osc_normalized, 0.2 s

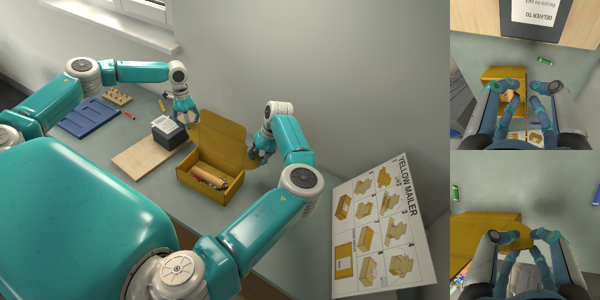R 580 -156 978, -4 17 -99, -71 -70 -9, 26, tips 0 -20 123, 20 0 123, 0 20 123, -20 0 123. L 575 159 979, -3 -18 -98, 70 70 -15, 26, tips 0 19 123, 20 0 123, 0 -20 123, -20 0 123. Base. Camera -54 -404 1699, 59 36 -72, 55 -83 3

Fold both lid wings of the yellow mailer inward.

[0.000, 0.000, 0.000, 0.000, 0.000, 0.000, 0.72, 0.000, 0.022, 0.000, -0.021, 0.000, 0.000, 0.000, -0.030, 0.001, 0.030, 0.000, 0.001, 0.000, 0.000, 0.000, 0.000, 0.000, 0.000, 0.73, 0.000, -0.027, 0.000, -0.017, 0.000, 0.000, 0.000, 0.018, 0.000, 0.017, 0.000, 0.000, 0.000, 0.000, -0.001]
